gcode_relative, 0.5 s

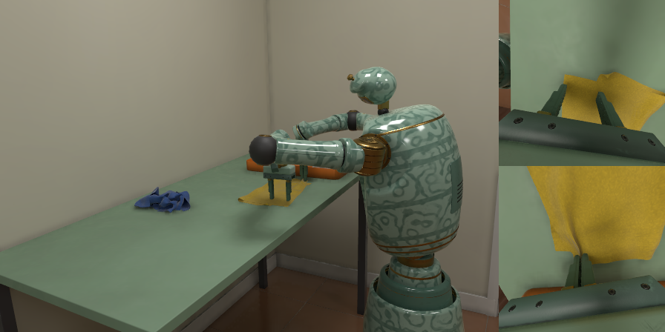R 508 -155 14, 0 -1 -100, 99 16 0, 2. L 461 154 29, -1 1 -100, 100 8 -1, 56. Base. Camera -299 1547 548, 52 -82 -24, -85 -53 -5

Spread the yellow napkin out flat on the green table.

T1 G91 G1 X0.0 Y0.0 Z0.0 A0.0 B0.0 C0.0 S0.2
T2 G91 G1 X0.0 Y0.7 Z-13.0
